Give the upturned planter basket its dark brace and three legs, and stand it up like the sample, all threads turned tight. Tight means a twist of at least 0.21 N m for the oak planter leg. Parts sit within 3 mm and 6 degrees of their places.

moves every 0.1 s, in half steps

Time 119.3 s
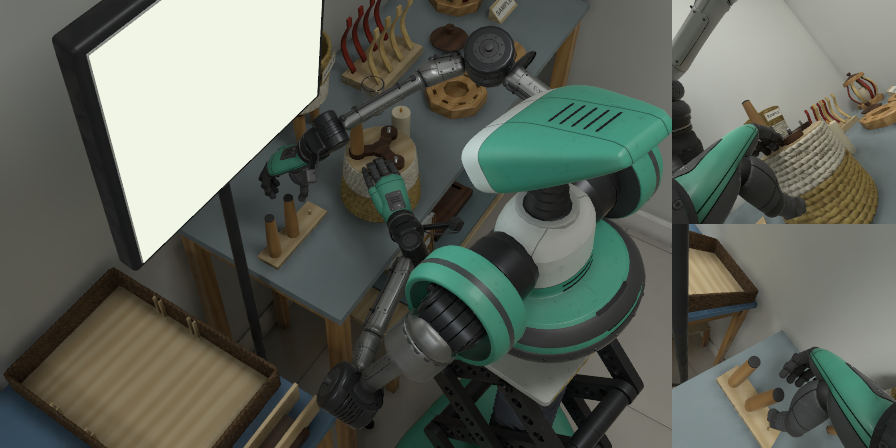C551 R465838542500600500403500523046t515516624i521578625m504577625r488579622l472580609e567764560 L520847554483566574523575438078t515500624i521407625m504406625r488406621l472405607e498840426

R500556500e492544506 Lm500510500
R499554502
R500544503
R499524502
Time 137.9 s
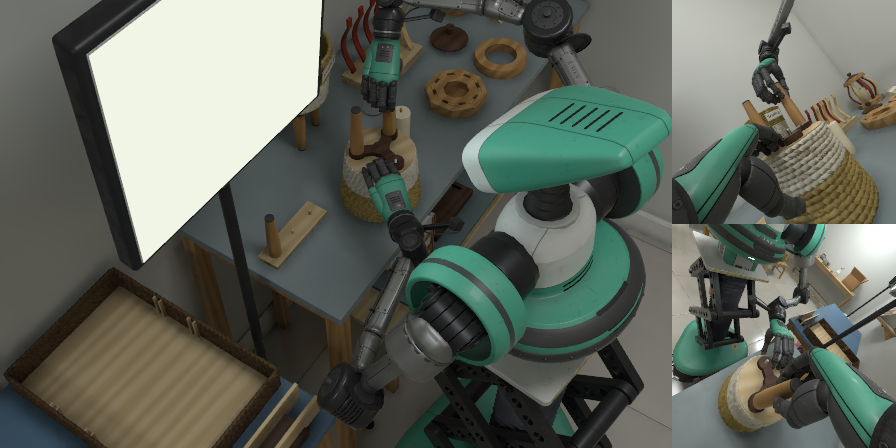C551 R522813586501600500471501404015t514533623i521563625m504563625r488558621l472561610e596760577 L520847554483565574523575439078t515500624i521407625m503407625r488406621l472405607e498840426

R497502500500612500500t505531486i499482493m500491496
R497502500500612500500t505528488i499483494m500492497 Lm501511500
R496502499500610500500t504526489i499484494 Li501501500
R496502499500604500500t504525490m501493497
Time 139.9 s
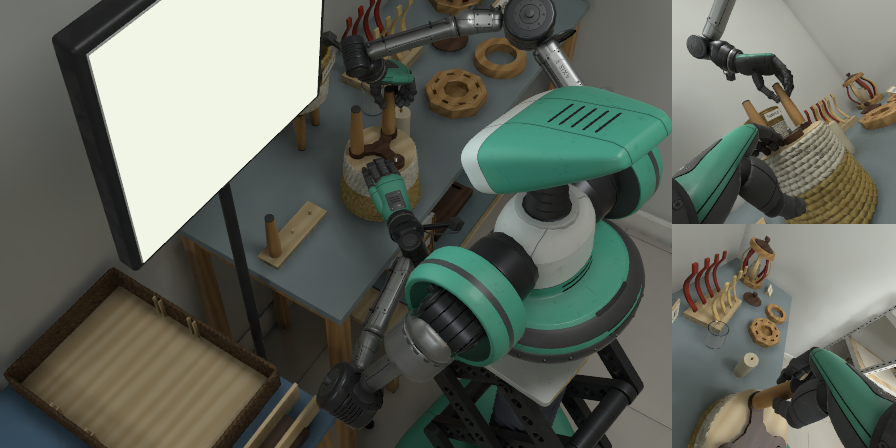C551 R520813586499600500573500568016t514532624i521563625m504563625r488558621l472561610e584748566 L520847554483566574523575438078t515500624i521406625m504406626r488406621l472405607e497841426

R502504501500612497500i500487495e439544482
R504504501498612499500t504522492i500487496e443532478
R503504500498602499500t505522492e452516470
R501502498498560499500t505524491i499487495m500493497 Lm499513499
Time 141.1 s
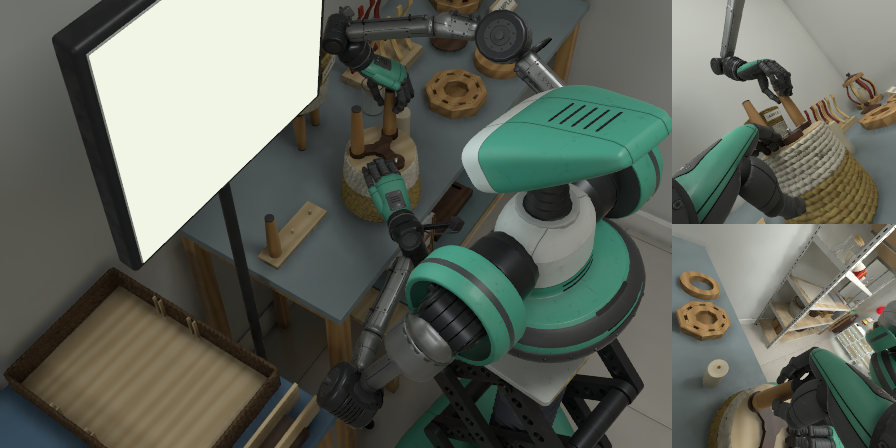C551 R521814587500600500600500505020t515530624i521565625m503565625r488560621l472562610e573752560 L520847554483566574523575438078t515500624i521407625m504407625r488406621l472405607e497840426

R497502500498406499500t500498500i500502500m500502500r500503500l500503500e542464509
R498498499500394500500t500493500i500506500m500506500r500508500l500508500
R498498499499394502500t500490500i500507500m501507500r500510500l500512500 Li501501500
R498500499499394502500t500493500i500504500r500510500l500509500
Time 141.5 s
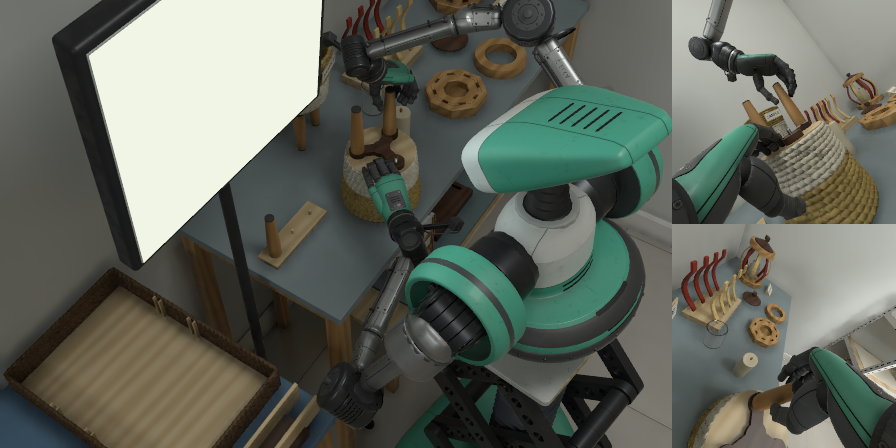C551 R520814587500600500566500575034t514522624i522572625m504571625r488569621l472573610e583744563 L520847554483565574523575438078t515500624i521407625m504407625r488406621l472405607e497840426

R498500499499392502500i500502500e582486533
R498500499498392499500e593512548 Lm500512499
R498500499498392499500t501500501 Li500501501
R500500500499392502500
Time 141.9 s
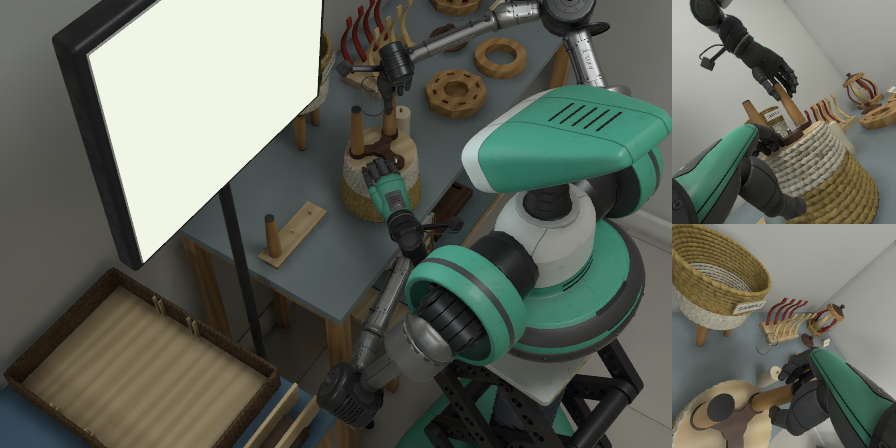C551 R520813586501600500490500600037t515520624i522572625m504573625r488573622l472575610e602744572 L520847554483566574523575438078t515500624i521407625m504407625r488406621l472405607e498840426

R501500498497392503500
R503502500499394502500t500501500e598536523
R502502501499394502500
R502502501497400500500
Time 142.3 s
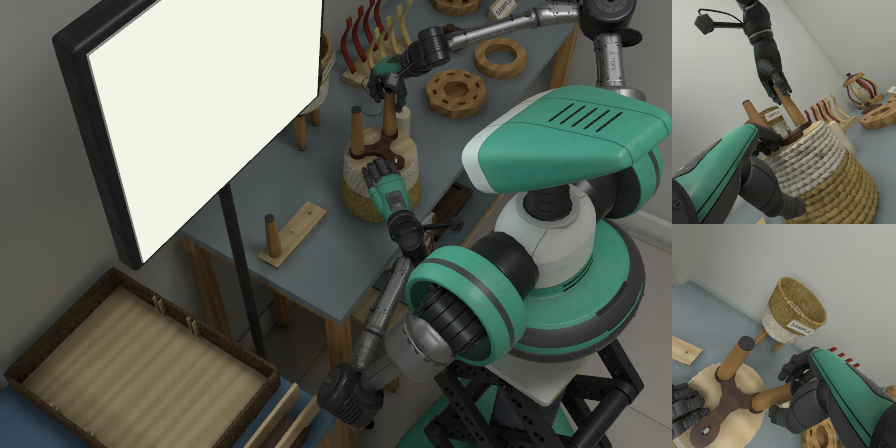C551 R521813586501600500421500562036t515521625i522572625m504573625r488573622l472575610e623752577 L520847554483565574523575438078t515500624i521407626m504407625r488406621l472405607e497841426

R502502504497408500500e546540510
R500502503496412502500
R499500502496412502500e510558516
R500502503497412500500e493572520 Li501501500
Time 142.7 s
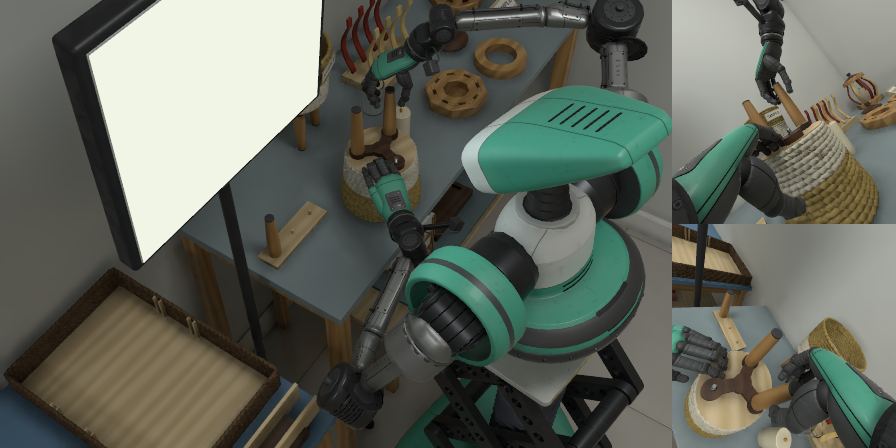C551 R521813586500600501400500500036t515521625i522572625m504573625r488573622l472575610e629762580 L520847554483565574523575438078t515500624i521407626m504407625r488406621l472405607e497841426

R502504504497406500500
R502504504497400500500
R500502503499394502500 Li500501499m499511500
R499500502499392502500
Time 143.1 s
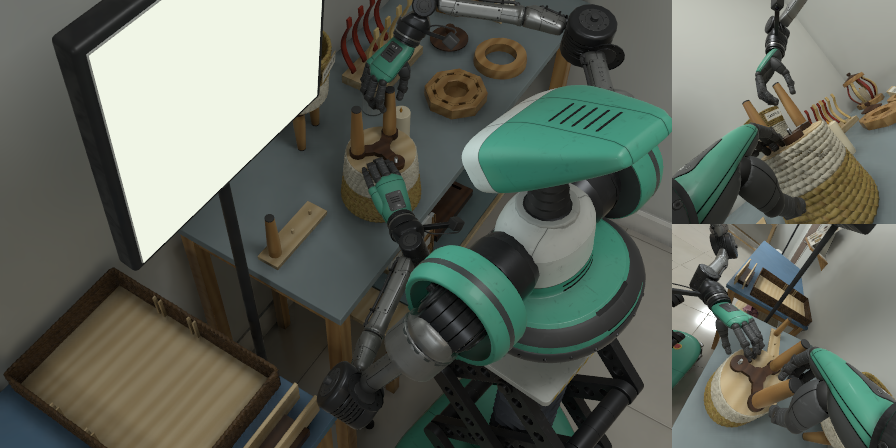C551 R522813587500600500427500431036t515521625i522572625m504573625r488573622l472575610e619772583 L520847554483565574523575438078t515500624i521407625m504407625r488406621l472405607e498840426

R499502502497390500500e390508494
R499502502498390499500
R499502502500390500500e387492470
R499500502500396500500 Li501500501
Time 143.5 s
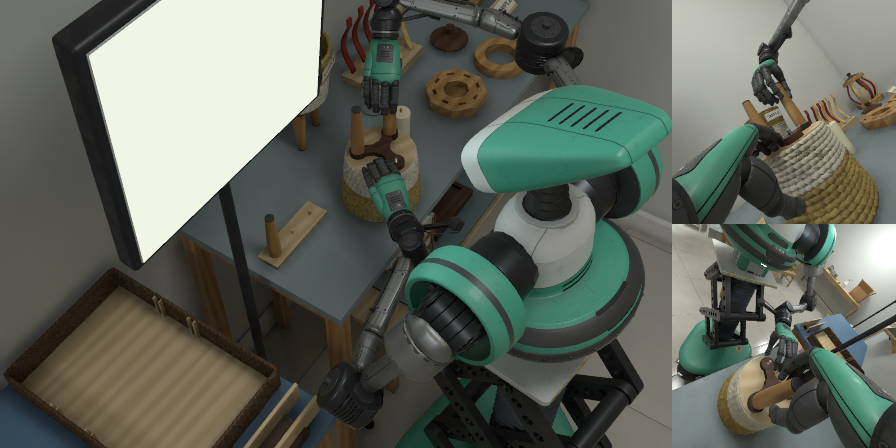C551 R522814587499600499501499400036t515521625i522572625m504573625r488573622l472575610e595773579 L520847554483565574523575438078t515500624i521407625m504407625r488406621l472405607e498841426

R499498502501416498500e413488463
R498502499503436497500e436468464 Lm500511501
R497500500501446498500e447444458
R499498502501450498500e448438450 Le499498502
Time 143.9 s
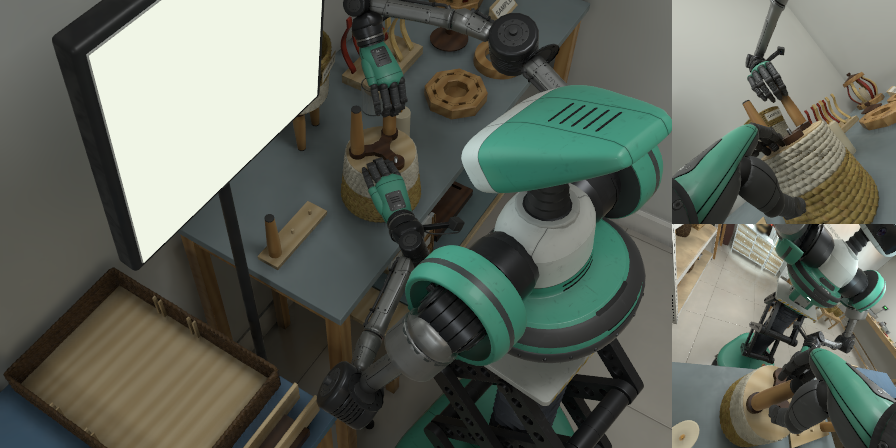C551 R521814586500600499547499412036t515521625i522572625m504573625r488573622l472575610e580766571 L520847554483565574523575438078t515500624i521406625m504406626r488406621l472405607e498840426

R499498504501458498500e455452451
R500498506500464500500e462464458 Le500500500
R502500504500476500500 Li500501500
R500504503 Li500501500
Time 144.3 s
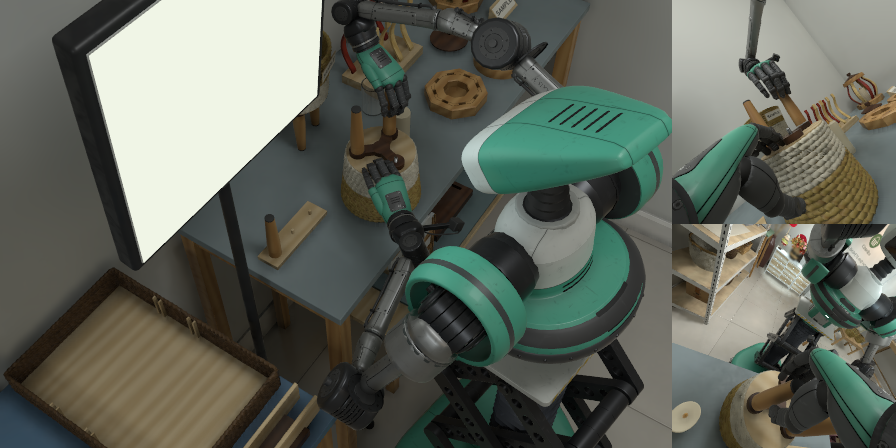C551 R522814586500600499566499425036t515521625i522572625m504573625r488573622l472575610e572758563 L520847554483565574523575438079t515500624i521406625m504406626r488406621l472405607e498841426

Lm500512499
R500502503
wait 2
Rt500504500i499497500m500496500r500496500l500497500
Rt500510500i499491500m500491500r500491500l500492500 Lm499512499
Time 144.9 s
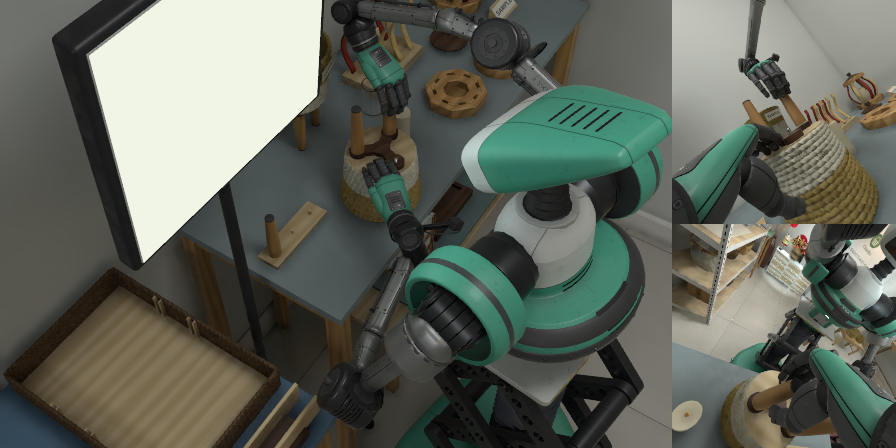C551 R521814587501600500566499425035t515522625i521572625m504572625r488572622l472574610e572758563 L520847554483566574523575438078t515500624i521406625m504406625r488406621l472405607e498840426

R500500500500502500500t500511500i500489500m500489500r500489500l501489500
Rt501509498i500496499m500498499r500495500l501495499
R499500502500502500500t500499500i500499500m500499500l500498499
R499500502500504500500t501513496i500493498m500496498r500496500l500496500
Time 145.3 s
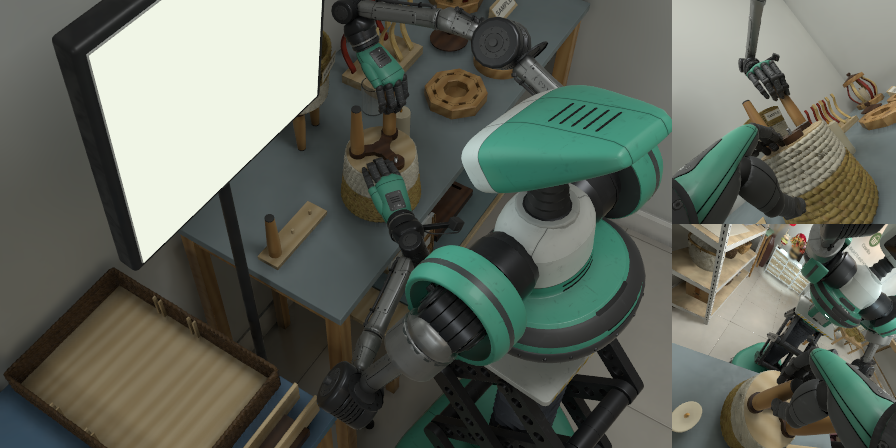C551 R521814586501600500565499424020t515530624i521565625m504565625r488563622l473565609e572758563 L520847554483566574523575438078t515500624i521407625m504406625r488406621l472405607e498840426

R498500499500516500500t502525491i499485496m500492498
R500500500500536500500t502525490m500492497e524502521
R500502500500568500500r500498500e557506541
R500502500500594500500i499486495m500492497l500499500e590510558 Lm500512500
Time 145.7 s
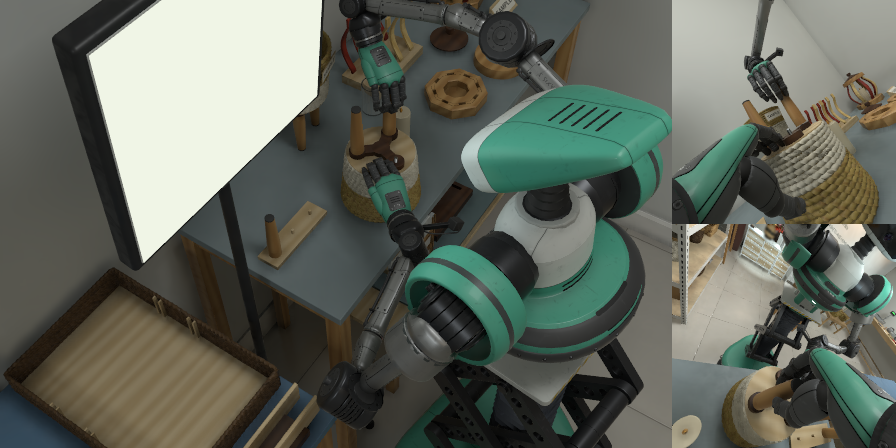C551 R521814586501600500540500409016t515533623i521563625m504564625r488559622l473561609e578759568 L520847554483565574523575438078t515500624i521407625m504407625r488406621l472405607e498840426

R501502498500606500500t503523491e612512563
R498502499501610498500t503527489i499484494m501491497e625522556
R498502499501612498500t503525490i499485495e627528545
R497500500500612500500m501492497
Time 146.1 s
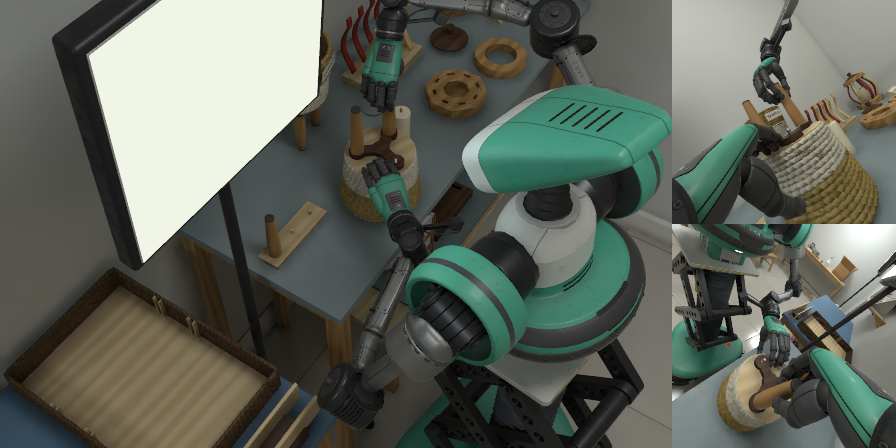C551 R522814586501600500461501408016t515532624i521563625m504564625r488558622l472560609e603763580 L520847554483565574523575439078t515500624i521407625m504407625r488406621l472405607e498841426

R497500500500612500500t503524491 Lm500512500
R497500500502610501500t503527490i499484495m500491497e595476496
R497502500502604501500t503529488i499483494
R496502502500598500500t503529487i499482493m500490496e550458482
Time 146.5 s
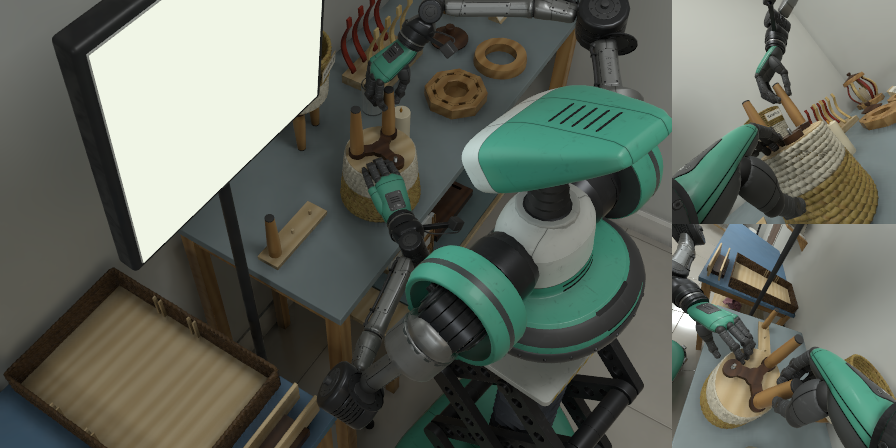C551 R521814586500600500406501465016t515533624i521564625m504564625r488558622l472560609e624759580 L520847554483566574523575438078t515500624i521407625m504407625r488406621l472405607e498840426

R496502502500590500500t503526489i500483494
R496502502500582500500t503524490i500484494m501491496
R497502503500578497500t502522491i499486495m501492497 Li500502501
R497502503500580497500e482464484
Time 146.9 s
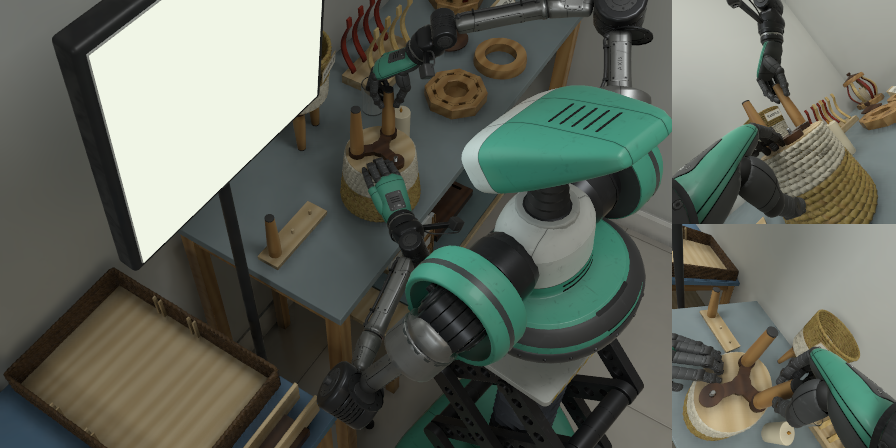C551 R521813586500600500402500519015t515533624i522563625m504564625r488558622l472560609e627748574 L520847554483566574523575438078t515500624i521406625m504406625r488406621l472405607e498841426

R497502503501584498500t502521492e474492499
R497502503501590498500e461510509
R496502505501598498500t502523491e440518512
R496502505501608498500 Li500503500
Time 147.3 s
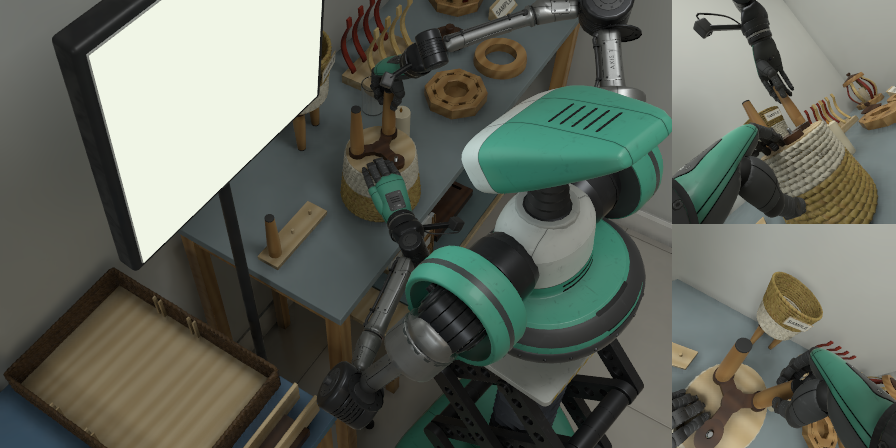C551 R520813586500600500441500580016t515532624i521563625m504564625r488558622l472560609e619749576 L520847554483566574523575438078t515500624i521406626m504406625r488406621l472405607e498841426

R498502506501612498500t503524491i500485495
R499502504501612498500m501492497 Li500503499
R499502504501612498500
R500502506500612497500e401504471 Lm499513500
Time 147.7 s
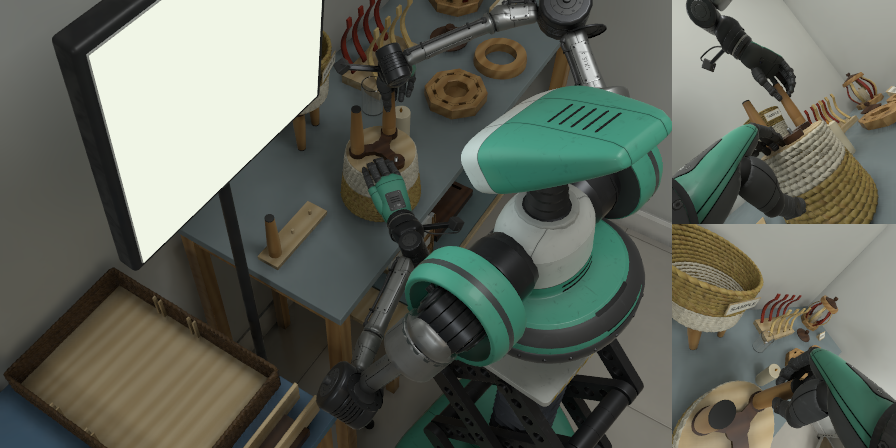C551 R520814586499600500509500600015t515532624i522562625m504563625r488558622l472560609e598746572 L520847554483566574523575438078t515500624i521407625m504406625r488406621l472405607e497841426

R502502504500612497500e406506465 Li499502500
R500502503500612497500t503524491i498488496 Lm499513499
R502502501500612500500
R502502501500612500500e439540482 Li500502501
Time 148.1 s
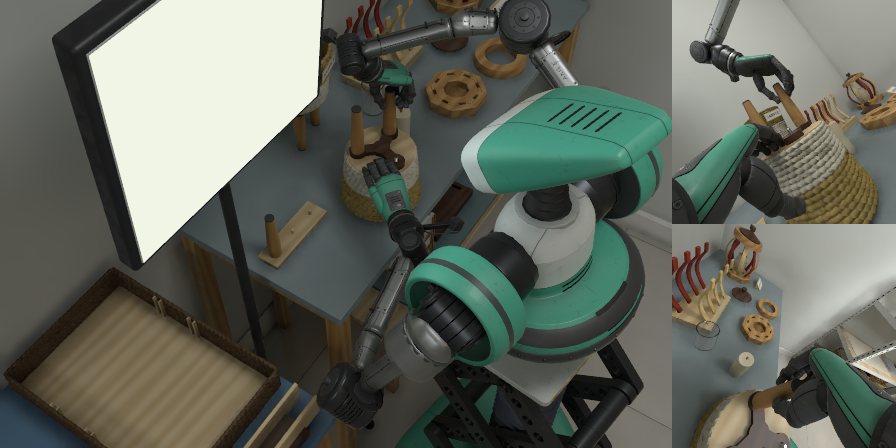C551 R520814587500600500586500551016t515532624i522562625m504564625r488558622l472560609e581751566 L520847554483566574523575438078t515500624i521407625m504406625r488406621l472405607e498840426

R504504501498610499500t503522492e444528476 Li500501501
R503504500498600499500e452510467
R500502500500560500500
R497502500
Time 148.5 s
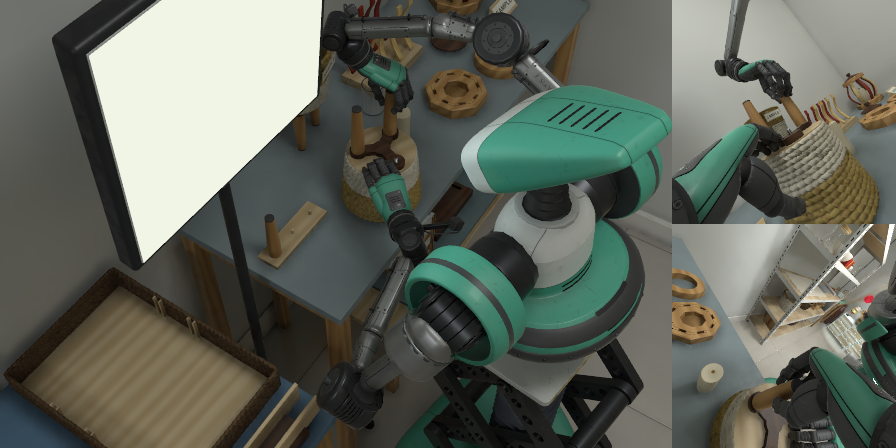C551 R521814587501600500599499488016t515532624i521563625m504564625r488558622l472560609e572754561 L520847554483565574523575438078t515500624i521407626m504407625r488406621l472405607e497841426

Rt503518493i499489496m500493497
R497502500500500500500t504521492i499488496m500492497
Rt504523491i499487495 Li501501500
R499502502t502517495i499490497m501494498
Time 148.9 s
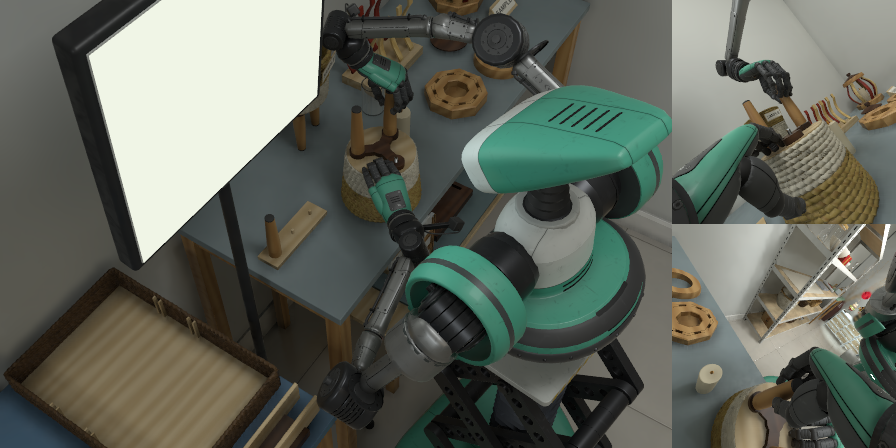C551 R521814586501600500599499485016t515532624i521563625m504564625r488558622l472560609e571755560 L520847554483565574523575438078t515500624i520407626m504407625r488406621l472405607e498841426

R500502500499498502500t500505499i500497499m500498499
R500502500499494502500t500499500i500501500m500501500r500501500l500501500
R500502500500480500500t500499500i500501500m500502500r500502500l500502500
R500502500500462500500t500498500i500502500m500502500r500503500l500503500e505476494 Li501500500
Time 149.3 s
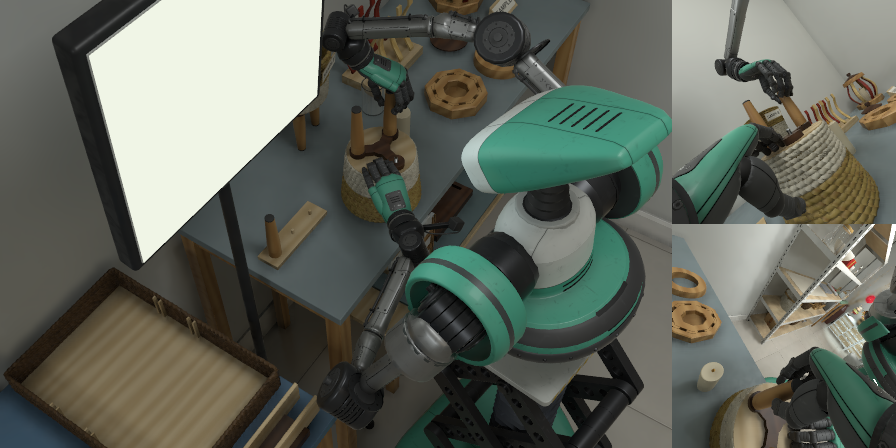C551 R521814586500600500599500489019t515530624i522564625m504565625r488559622l472561609e572753561 L520847554483565574523575438077t515500624i521407625m504407625r488406621l472405607e498841426

R499502502500432500500t500498500i500502500m500503500r500503500l500503500e523468501
R499500502500404500500t500493500i500506500m500506500r500508500l500508500
R497498500499394502500t500491500i499507500m500506500r500510500l500512500 Lm500512500
R498498499499392502500t500494500r500510500 Lm500511500
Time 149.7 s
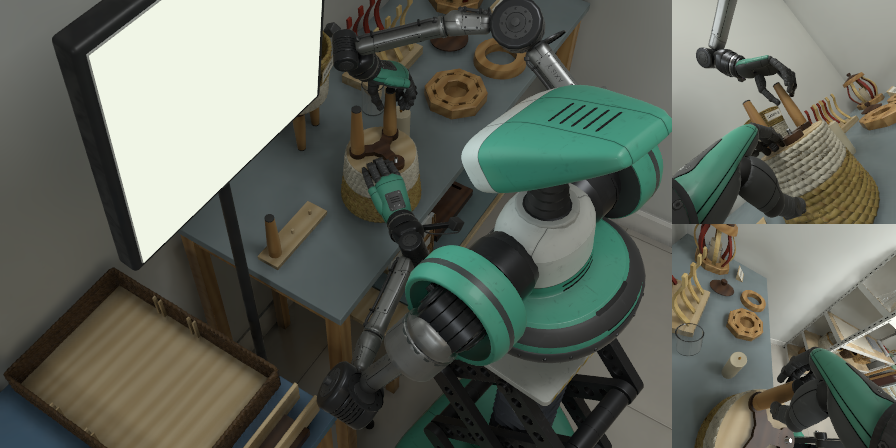C551 R521814586500600500585500553031t515524624i522570625m504571625r488567622l472570610e580745562 L520847554483565574523575438078t515500624i521407625m504407625r488406621l472405607e498840426

R498500499498392499500
R500500500498394499500e582492536
R498500499499394502500e594518550
R500500500499392502500
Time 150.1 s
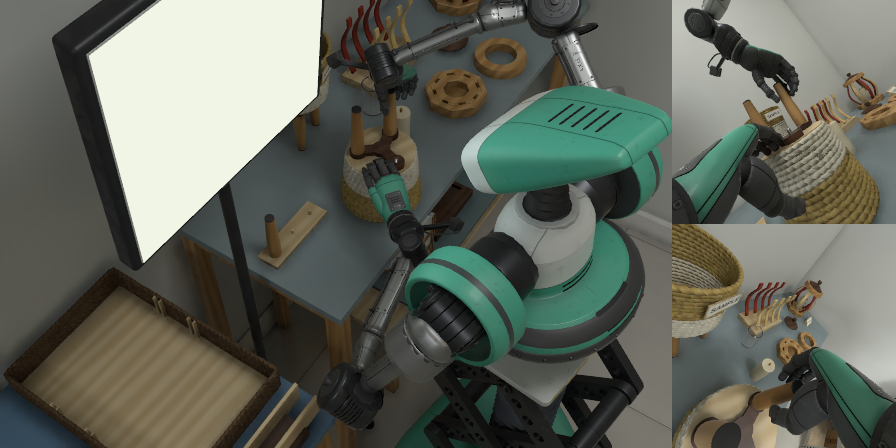C551 R520814586500600500519500598036t515521624i521572625m504572625r488573622l472575609e598743570 L520847554483565574523575438078t515500624i521407625m504407625r488406621l472405607e498841426

R500500500499392502500 Lm499512500
R501502498497392500500
R503502500497392500500e594536522 Li500500501
R502502501499394502500
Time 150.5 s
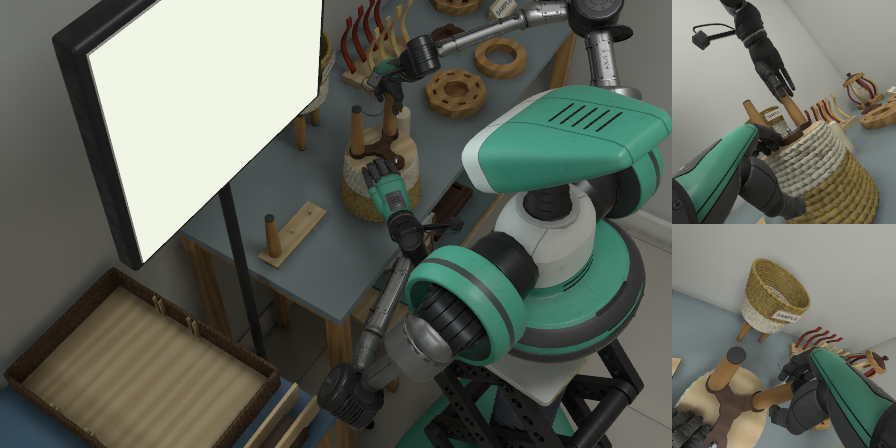C551 R521814585501600500441501581036t515521624i521572625m504572625r488573622l472575609e619750576 L520847554483565574523575438078t515500624i521406625m504407625r488406621l472405607e498840426

R500500503497402503500
R502502504496408502500 Li500501500
R500502503497410500500
R500502503497410500500e507560516
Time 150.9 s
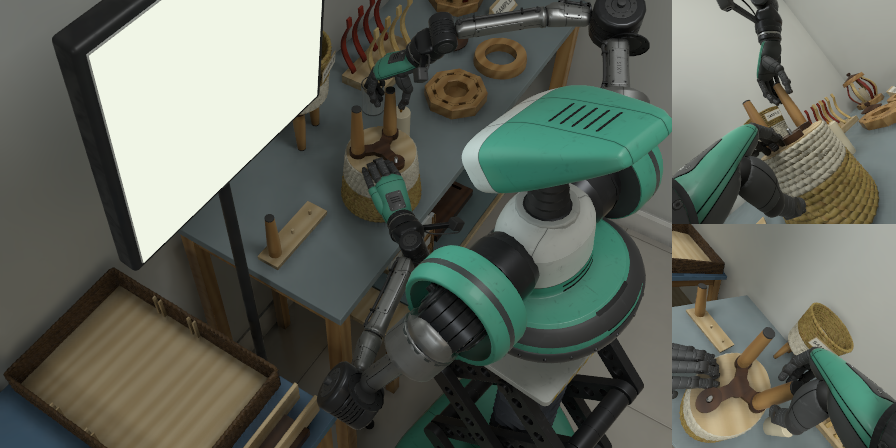C551 R521813585501600501402501522036t515521624i521572625m504572625r488573622l472575609e629760579 L520847554483565574523575438078t515500624i521406626m504406625r488406621l472405607e498840426

R500502503497408500500e485572521
R502504504497404500500e466566518 Le499498502
R502502504496398502500 Li500502499
R500504503497394500500
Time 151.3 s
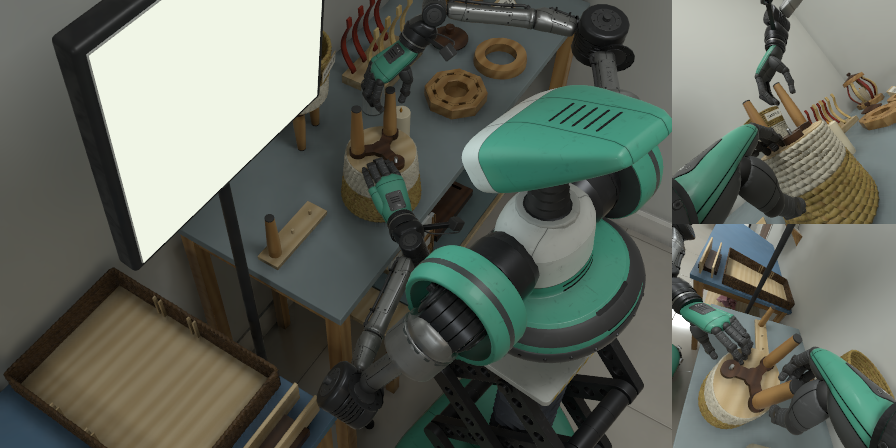C551 R522814586501600500412501452036t515521624i521572625m504572625r488573622l472575609e622772583 L520847554483565574523575438078t515500624i521406626m504406625r488406621l472405607e497840426

R499502502499392502500
R497502500497390500500e393504490
R499502502498390499500
R499500502500390500500e384488470 Lm500512499
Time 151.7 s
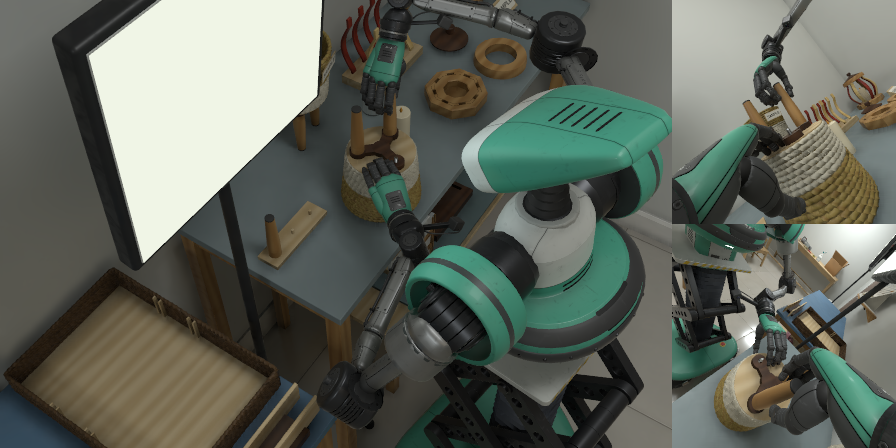C551 R522814586499600500474499403036t515521624i521572625m504572625r488573622l472575609e601774581 L520847554483565574523575438078t515500624i521407625m504407625r488406621l472405607e497840426

R499500502501398498500 Li501501501
R497498500501420498500e418482464
R498502499500438497500e440458462
R499500502501446498500e448440459
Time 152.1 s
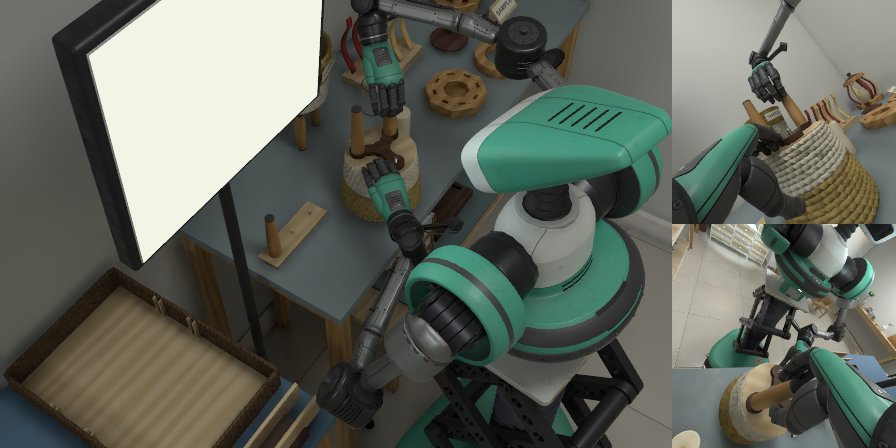C551 R522815586500600499536499407036t515521624i521572625m504572625r488573622l472575609e583769574 L520847554483565574523575438078t515500624i521407625m504407625r488406621l472405607e497840426

R499498504501452498500e451440453 Le498500499
R499498504501458498500e458454454
R500498503501466498500e467466462 Li500501500
R500500503500482500500 Lm499512500
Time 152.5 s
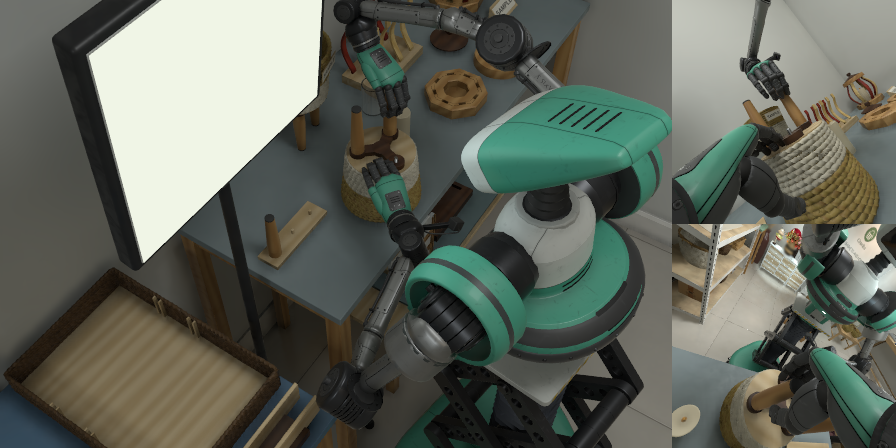C551 R522814586501600499564499423036t515521624i521572625m504572625r488573622l472575609e574759565 L520847554483566574523575438078t515500624i521407625m504407625r488406621l472405607e497840426

hold
hold
hold
Rt500503500i500498500m500497500r500497500l500498500
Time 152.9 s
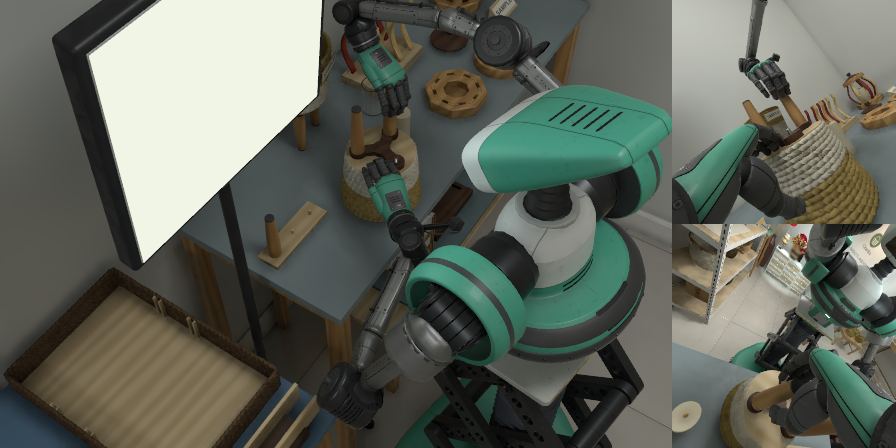C551 R522814586500600499566499424036t515521624i521572625m504572625r488573622l472575609e573759564 L520847554483566574523575438078t515500624i521407625m504407625r488406621l472405607e497840426

Rt500509500i500492500m500492500r500491500l500492500
R499500502t500506500i500493500m500494500r500494500l500494500
R499500502500502500500t501510498i500495499m500498499r500495500l500495500
Rt500500501i500499500m500498500r500498500 Lm500512500
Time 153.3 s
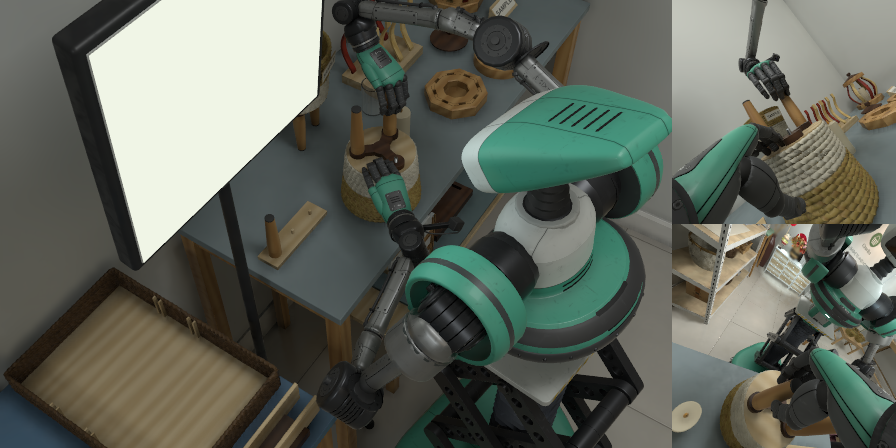C551 R522814586500600500565500424021t515529624i521565625m504566625r488566622l472568610e573759564 L520847554483566574523575438078t515500624i521407625m504407625r488406621l472405607e497840426

R499500502500504500500t500502500i500496500m500496500r500495500l500495500
R500500500500516500500t500496501i500501501
R500502500501536498500t500501500i500499500m500498500l500496500e523504519
R502502501501568498500t501516496i500493498m500498499r500498500l500497500e553512542
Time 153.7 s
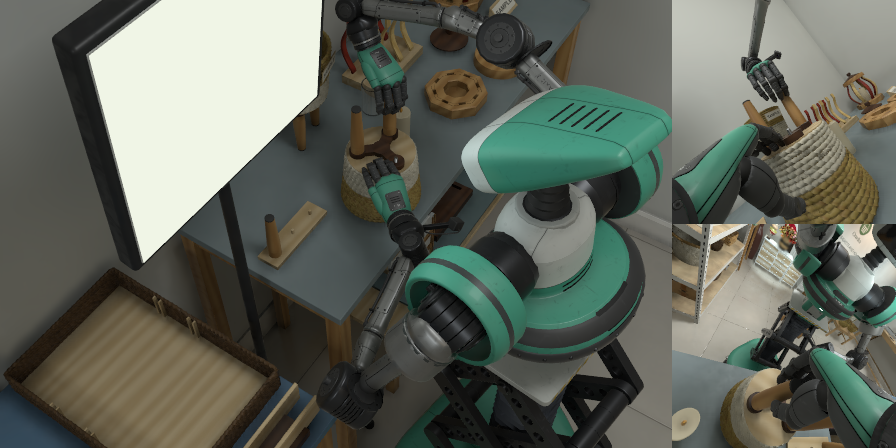C551 R521814586500600500558500419021t515528624i521565626m504563625r488562622l472564610e576759566 L520847554483566574523575438078t515500624i521407625m504406625r488406621l472405607e497840426

R502504501500594500500t503527490i500486495m501495497e589516559
R502502501500608500500t504529488i499485495m501493497e610522565
R500500500500612500500t505531487i499484494m501492497e622526557
R500500497500612500500t506532485i498481493m500491496e624524542
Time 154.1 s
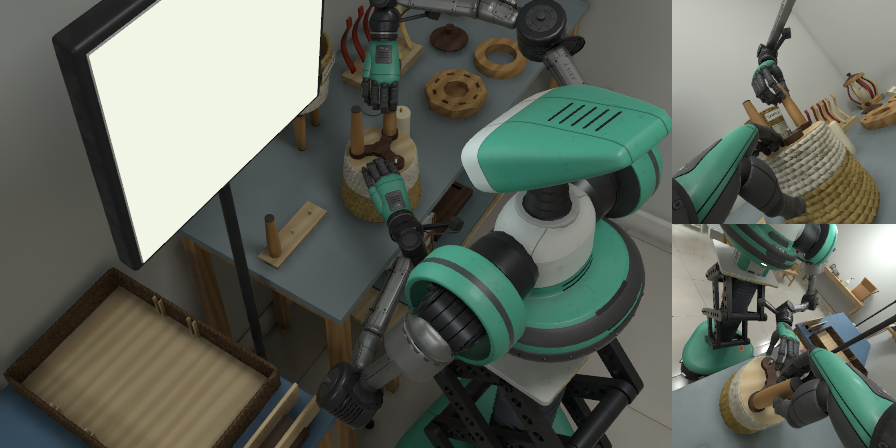C551 R522814586501600500481500402016t514533624i522564625m504563625r488560622l472562610e597763578 L520847554483565574523575438078t515500624i521407625m504407625r488406621l472405607e497840426

R500500497502612501500t506532485
R497500497502612501500t506533485i499479493m500489496r500498500l500499500
R497500497500610500500i499480493e596476495
R496500499500602500500t506531486m501491497
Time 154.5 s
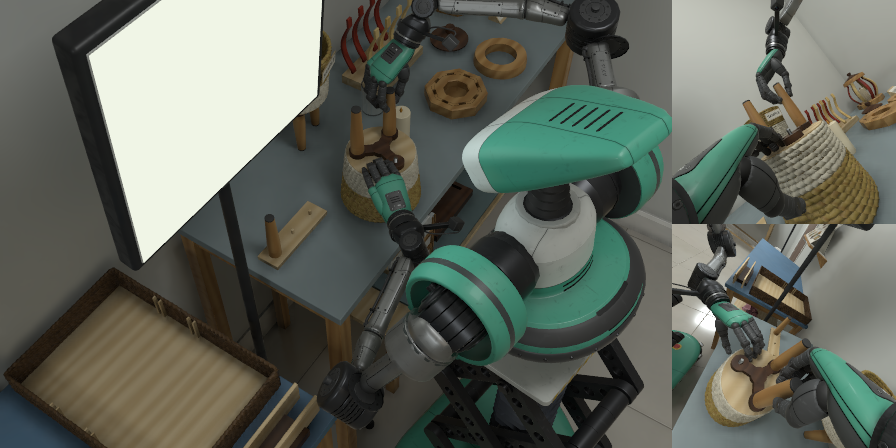C551 R522814586501600500414501448015t514533624i522563625m503562624r488559622l472561610e621762581 L520847554483565574523575439078t515500624i521407625m504407625r488406621l472405607e497840426

R496500499500596500500t505528488i498484494m501492497
R496500499500590500500t505525490i499485495m501493498e530454481 Li501500501
R497500500500584500500t505523492i499487496m501494498
R497500500501582498500t505520493e496452481
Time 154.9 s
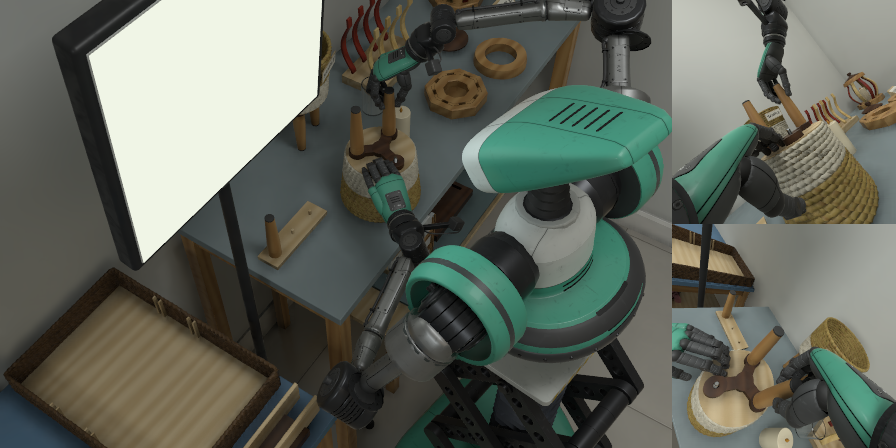C551 R521814586500600499401500513016t514532624i521564625m503562625r488558622l472561610e628753577 L520847554483565574523575439078t515500624i521406626m504407625r488406621l472405607e497840426

R497502500503584497500t504519494i499488496m501495498e484474491 Li501501500
R496502502503586497500t504518494i499489496e469498503 Lm500511500
R496502502503592497500e451502506
R497502503503602497500t505519493i499489496
